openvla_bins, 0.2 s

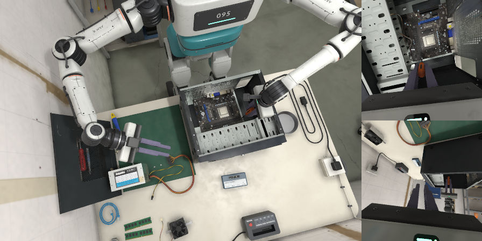R -55 113 777, 84 27 47, 19 -96 22, 16. L 322 -41 980, -4 24 97, -15 -96 23, 20. Base. Camera 1802, -1 -22 -97

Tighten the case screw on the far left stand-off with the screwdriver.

128 128 128 128 128 128 31 128 128 128 124 150 215 0 128 128 128
